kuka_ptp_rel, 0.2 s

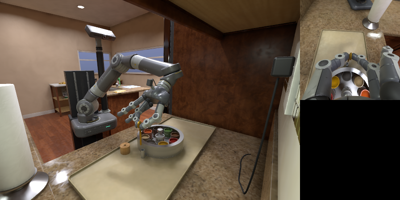R joints -53 37 -45 76 -51 97 155, 651 60 156, 11 -73 -68, -98 -20 6, 2, tips 0 -14 175, 30 102 174, 0 11 178, -30 101 174. Torso joints 634. Camera 1065 -210 371, -77 59 -24, 61 79 -1

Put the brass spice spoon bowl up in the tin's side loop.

PTP_REL {A1 -0.12, A2 0.49, A3 0.27, A4 0.15, A5 0.38, A6 -0.35, A7 0.76}
GRIP(0.0)
